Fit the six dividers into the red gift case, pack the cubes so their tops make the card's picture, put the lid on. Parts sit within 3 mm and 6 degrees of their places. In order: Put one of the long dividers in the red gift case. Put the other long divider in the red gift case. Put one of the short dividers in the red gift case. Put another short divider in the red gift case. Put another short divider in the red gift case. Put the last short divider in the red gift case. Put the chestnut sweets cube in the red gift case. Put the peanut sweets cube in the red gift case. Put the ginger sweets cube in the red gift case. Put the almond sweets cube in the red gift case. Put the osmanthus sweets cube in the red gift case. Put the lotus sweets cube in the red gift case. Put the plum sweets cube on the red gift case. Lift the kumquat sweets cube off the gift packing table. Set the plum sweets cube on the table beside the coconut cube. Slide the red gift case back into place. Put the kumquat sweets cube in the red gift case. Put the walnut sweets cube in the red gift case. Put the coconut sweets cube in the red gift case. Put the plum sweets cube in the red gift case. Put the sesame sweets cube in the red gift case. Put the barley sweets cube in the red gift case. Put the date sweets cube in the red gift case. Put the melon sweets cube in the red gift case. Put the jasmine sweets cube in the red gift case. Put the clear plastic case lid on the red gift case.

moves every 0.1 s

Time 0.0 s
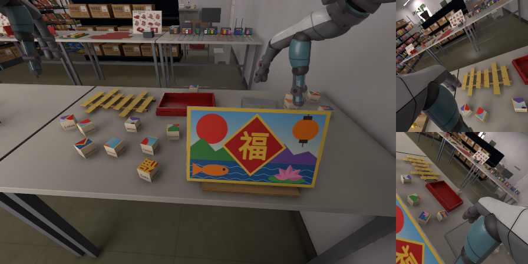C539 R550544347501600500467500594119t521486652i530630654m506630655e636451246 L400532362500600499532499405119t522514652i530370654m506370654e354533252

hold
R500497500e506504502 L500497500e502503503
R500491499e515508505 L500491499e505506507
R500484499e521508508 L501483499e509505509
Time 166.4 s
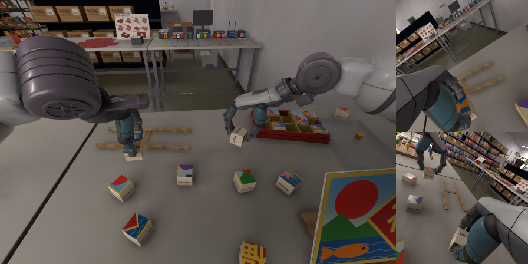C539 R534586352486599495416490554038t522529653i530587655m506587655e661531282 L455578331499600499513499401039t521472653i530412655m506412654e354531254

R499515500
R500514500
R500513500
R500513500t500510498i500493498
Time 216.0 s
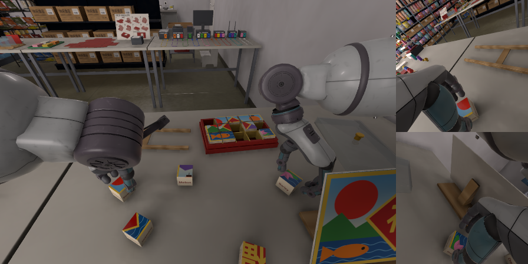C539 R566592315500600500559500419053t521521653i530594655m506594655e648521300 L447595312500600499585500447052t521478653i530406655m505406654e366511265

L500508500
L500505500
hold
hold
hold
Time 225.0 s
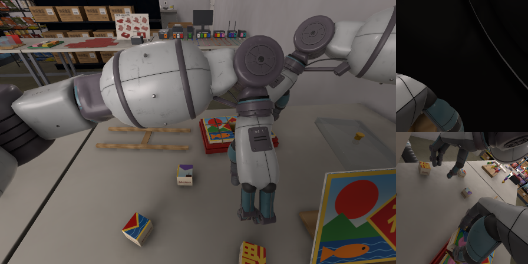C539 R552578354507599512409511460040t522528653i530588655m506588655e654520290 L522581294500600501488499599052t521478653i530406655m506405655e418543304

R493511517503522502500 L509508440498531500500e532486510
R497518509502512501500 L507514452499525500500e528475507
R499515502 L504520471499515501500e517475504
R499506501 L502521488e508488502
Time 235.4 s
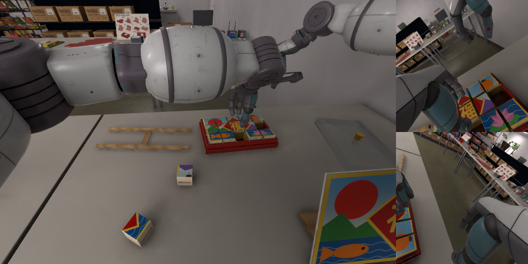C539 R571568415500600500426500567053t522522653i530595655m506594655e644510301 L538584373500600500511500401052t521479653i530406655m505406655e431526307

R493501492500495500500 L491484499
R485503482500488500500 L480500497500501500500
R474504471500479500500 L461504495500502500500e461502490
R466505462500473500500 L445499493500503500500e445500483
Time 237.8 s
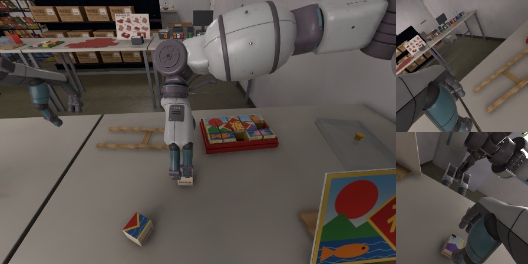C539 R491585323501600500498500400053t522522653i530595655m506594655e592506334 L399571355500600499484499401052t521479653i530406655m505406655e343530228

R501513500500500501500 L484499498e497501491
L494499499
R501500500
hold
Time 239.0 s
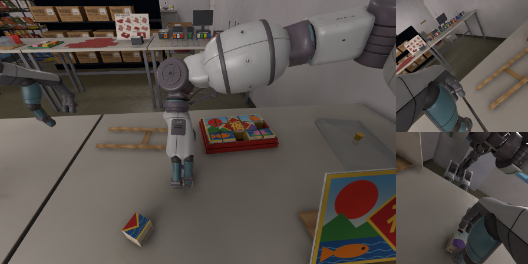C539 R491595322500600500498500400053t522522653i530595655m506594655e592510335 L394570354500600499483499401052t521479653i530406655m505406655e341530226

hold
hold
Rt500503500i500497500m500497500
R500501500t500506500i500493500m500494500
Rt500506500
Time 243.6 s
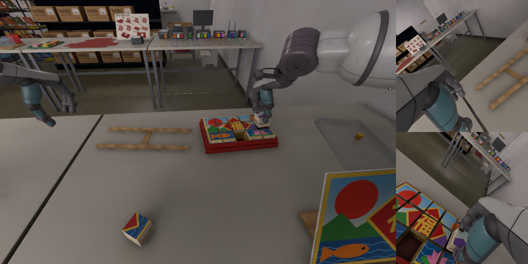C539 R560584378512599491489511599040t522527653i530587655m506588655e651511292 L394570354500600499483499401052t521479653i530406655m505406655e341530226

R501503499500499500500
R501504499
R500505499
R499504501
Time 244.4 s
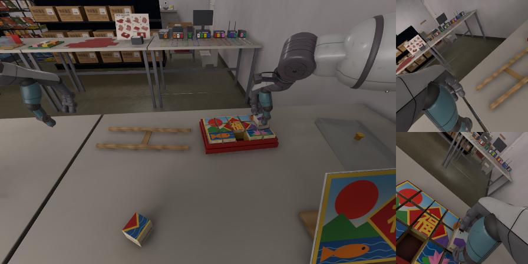C539 R559586378512599491488510599040t521527653i530587655m506587655e651512292 L394570354500600499483499401052t521479653i530406655m505406655e342530226

R503505498504500504500
R504506497505500506500
R505506497505500507500
R504505497505500507500
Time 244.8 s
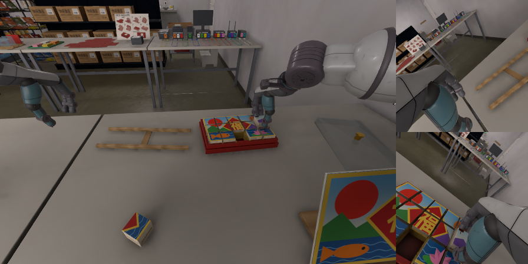C539 R560589377505600497487503599040t521527653i529587655m506587655e656519287 L394570354500600499483499401052t521479653i530406655m505406655e341530226

R502503498503500505500
hold
hold
hold
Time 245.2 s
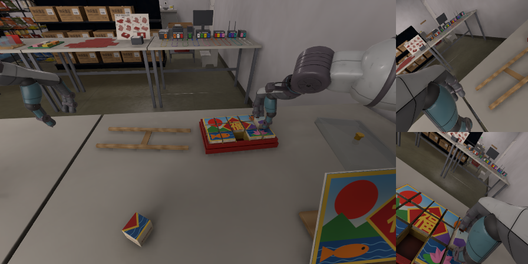C539 R561589377501600500487500599040t521527653i529587655m506587655e658522284 L394570354500600499483499401052t521479653i530406655m505406655e341530226

hold
Rt500511498i500493499
R501499500t500505499i500497499m500498499
Rt500499500i500499500m500501500
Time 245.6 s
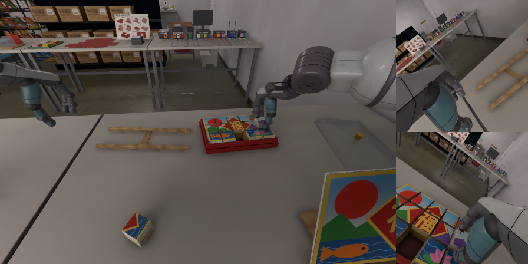C539 R561589377501600500487500599040t521527653i530587655m506587655e658522284 L394570354500600499483499401052t521479653i530406655m505406655e341530226

R500499500i500501500
Rm500501500
Rt500499500i500501500m500501500
Ri500502500m500502500
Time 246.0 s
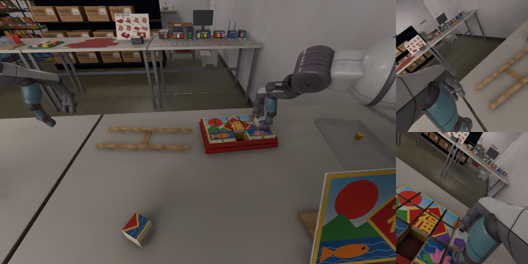C539 R561589377501600500487500599043t521525653i530588655m506589655e658522284 L394570354500600499483499401052t521479653i530406655m505406655e341530226

Rt500495500i500506500m500505500
R500498500t500496500m500505500
R500491500t500498500
R500482500
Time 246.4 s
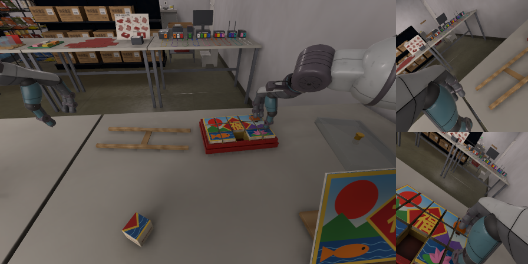C539 R561588377501600500487500599052t521521653i530594655m506594655e658522284 L394570354500600499483499401052t521479653i530406655m505406655e341530226

R500474500
R500473501
R502484507
R504496515500501500500
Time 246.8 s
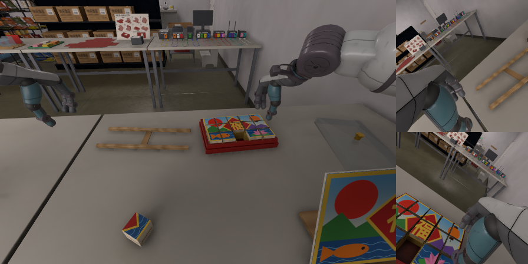C539 R561579378501600500487500599053t521522653i530594655m506594655e658520284 L394570354500600499483499401052t521479653i530406655m505406655e341530226

R508497530500502500500
R511490544500503500500
R513484552500504500500e482478520
R514483554501505500500e481481521
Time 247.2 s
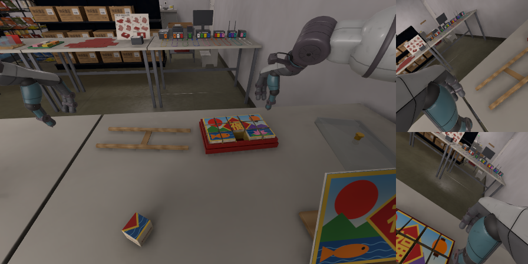C539 R565575393501600499491501600053t521522653i530594655m506594655e653513290 L394570354500600499483499401052t521479653i530406655m505406655e341530226

R515483553501504500500
R514484550501504500500
R511487539501503500500
R507491526
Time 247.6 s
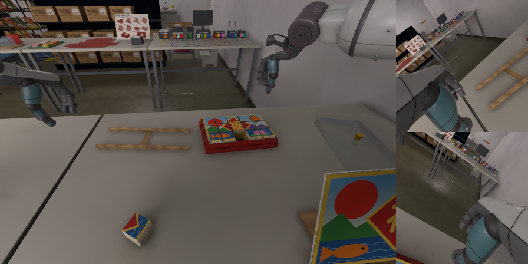C539 R570570411500600499496501600053t521522653i530594655m506594655e645506298 L394570354500600499483499401052t521479653i530406655m505406655e341530226

R504496513501501500500
hold
hold
hold
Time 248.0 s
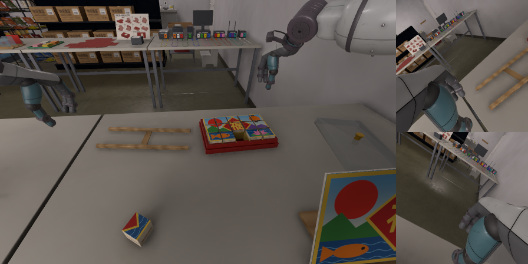C539 R571568416500600500497500600053t521522653i530594655m506594655e644505299 L394570354500600499483499401052t521479653i530406655m505406655e341530226

hold
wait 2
R502499500
R503498500
R505498500500500499500
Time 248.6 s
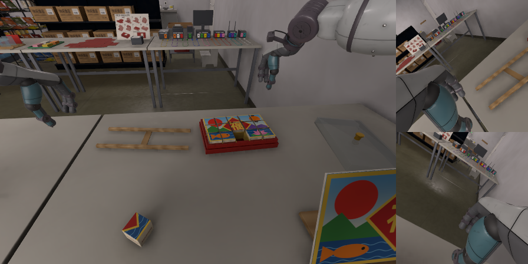C539 R572568416500600500497500600053t521522653i530594655m506594655e644505299 L394570354500600499483499401052t521479653i530406655m505406655e341530226

R506497499
R507497499
R509496499500501499500e503497495
R510495499e502495495
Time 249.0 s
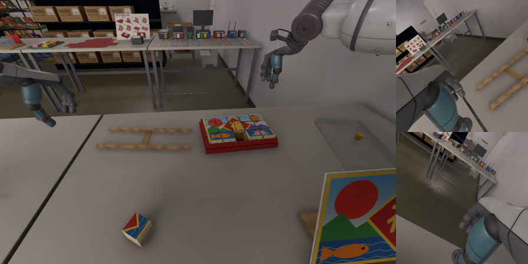C539 R575567415501600500497500600053t521522653i530594655m506594655e645505297 L394570354500600499483499401052t521479653i530406655m505406655e341530226

R511494499e503495494
R512495499500500499500e504496493
R514494499501500499500e505498493
R515494498501501498500e506498491
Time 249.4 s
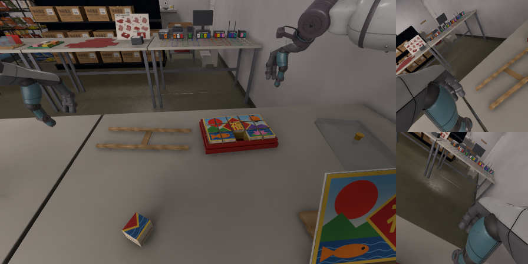C539 R580564415502600501497500600053t521522653i530594655m506594655e647504295 L394570354500600499483499401052t521479653i530406655m505406655e341530226

R516493497e505497492
R517493497e505496491
R518492497500500499500e506498491
R520493496500501498500e506498491
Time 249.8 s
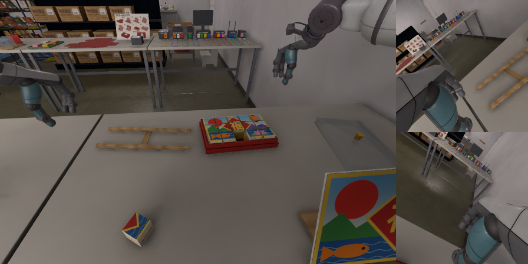C539 R587561414504600501498499600053t521522653i530594655m506594655e649503291 L394570354500600499483499401052t521479653i530406655m505406655e342530226

R521493496e506498490
R521493496e506498490
R521493495499500499500e507499489
R521493494e507499489
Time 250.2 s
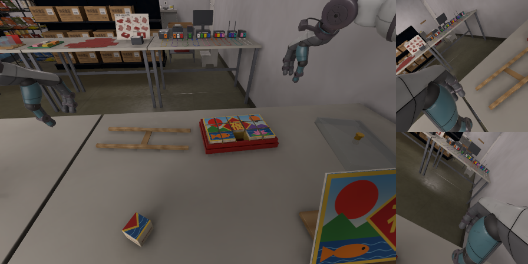C539 R595559412505600501499499600053t521522653i530594655m506594655e652502286 L394570354500600499483499401052t521479653i530406655m505406655e341530226

R522494494499501499500e507500489
R523494494e507500488
R522494493500501499500e507500488
R522495492e508502487
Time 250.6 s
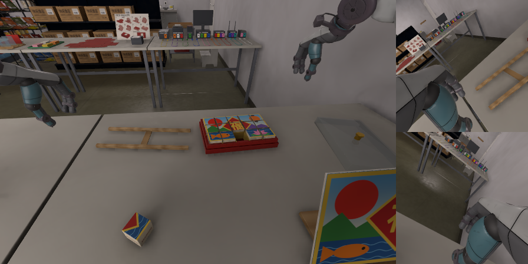C539 R604556409506600500500500600053t521522653i530594655m506594655e655503281 L394570354500600499483499401052t521479653i530406655m505406655e341530226

R522495492499500499500e508502487
R523497492e508503487
R522498492e507503489
R521498492499500500500e507504489
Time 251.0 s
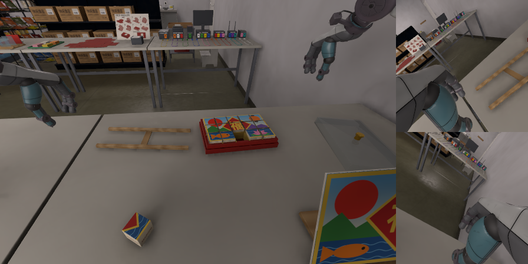C539 R613555406507600500500500600053t521522653i530594655m506594655e659504276 L394570354500600499483499401052t521479653i530406655m505406655e341530226

R520498491e507505489
R520500491498499500500e507506489
R519501491e507506489
R518501491499499500500e507507489
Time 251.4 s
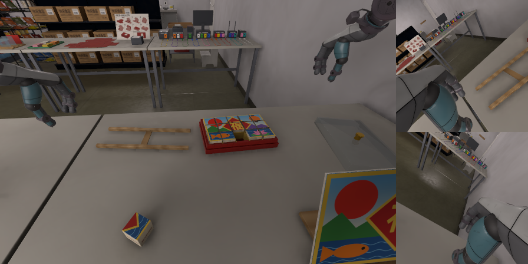C539 R620555403506600498499502600053t521522653i530594655m506594655e662507271 L394570354500600499483499401052t521479653i530406655m505406655e341530226

R517502491499499501500e507508489
R516503491498498501500e506509491
R514504492498498501500e506509491
R513505492499498501500e506510491
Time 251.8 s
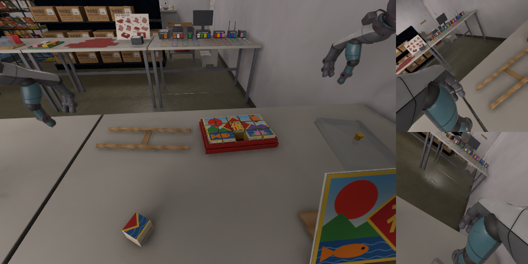C539 R627556399505600496496504600053t521522653i530594655m506594655e665511267 L394570354500600499483499401052t521479653i530406655m505406655e341530226

R511505492499497501500e505510493
R510505492499497501500e505511493
R508506493498497502500e504511495
R506506494499497502500e504512496
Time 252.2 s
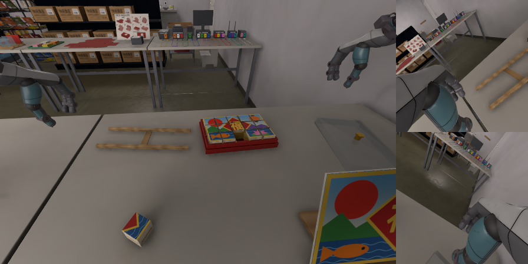C539 R631558396503600495492505600053t521522653i530594655m506594655e667516264 L394570354500600499483499401052t521479653i530406655m505406655e341530226

R505507495499496502500e504514496
R503506495499496502500e503513498
R502507496498496501500e502513500
R501507496499495501500e502513500
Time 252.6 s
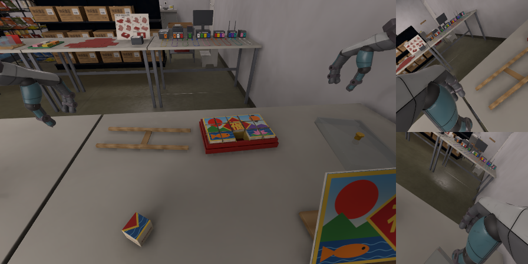C539 R632560393501600494486506599053t521522653i530594655m506594655e668520263 L394570354500600499483499401052t521479653i530406655m505406655e341530226

R499506497499495502500e502514500
R498506498499495502500e501512502
R497506499499495501500e501512501
R495506499500494501500e501513501
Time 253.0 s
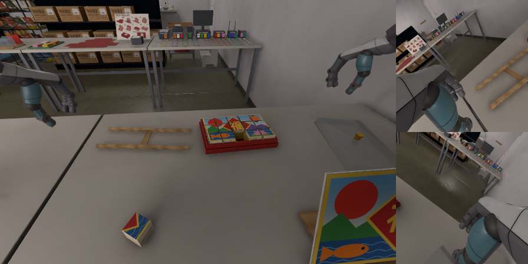C539 R631563393499600493479506597053t521522653i530594655m506594655e669525263 L394570354500600499483499401052t521479653i530406655m505406655e341530226

R493505499500494502500e500513504
R493504500500494502500e500511503
R493503500500494501500e499509506
R492503501500494501500e499509506
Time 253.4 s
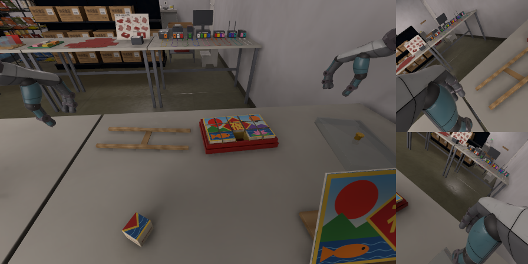C539 R628565393497600494470505595053t521522653i530594655m506594655e669530264 L394570354500600499483499401052t521479653i530406655m505406655e341530226

R491502501500494501500e499509506
R491502502500494501500e498508506
R490501502500494501500e499507507
R490501502500494501500e498506507
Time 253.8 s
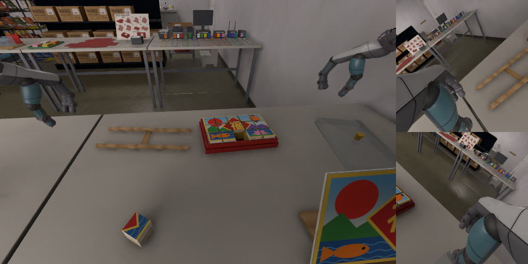C539 R625565393497600493462505592053t521522653i530594655m506594655e668533267 L394570354500600499483499401052t521479653i530406655m505406655e341530226

R490499502501494500500e499504506
R490499502501494500500e498504506
R489498502501494500500e497504507
R489498503501494501500
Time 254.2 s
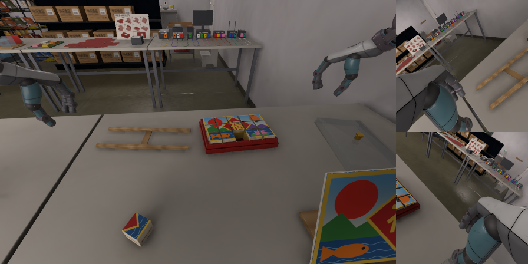C539 R620565394497600494454504589053t521522653i530594655m506594655e667535269 L394570354500600499483499401052t521479653i530406655m505406655e341530226

R490498503501494500500
R491497502501495500500
R490497502501495500500
R490496502501495500500
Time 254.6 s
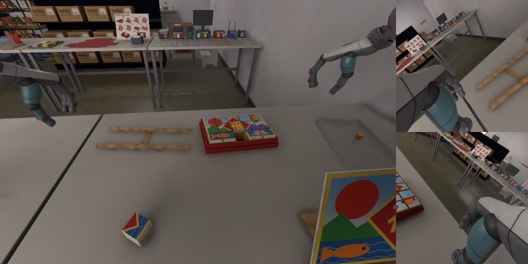C539 R617564395497600496448502585053t521522653i530594655m506594655e666536272 L394570354500600499483499401052t521479653i530406655m505406655e341530226

R491497502501495500500
R492496502501495500500e498500507
R492496502501495500500e498500507
R492495502501496500500e498500507
